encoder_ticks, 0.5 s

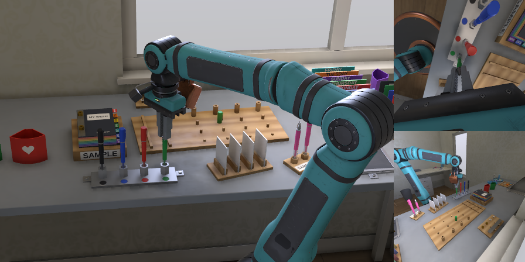R joints -56 -24 123 1 82 92, 251 287 135, -2 -1 -100, 59 81 -2, 10. Camera -1189 -23 1047, 84 13 -52, 17 -98 3
1409,1774,3450,2055,2978,3094,10

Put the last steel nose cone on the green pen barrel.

1407,1775,3451,2052,2980,3878,0
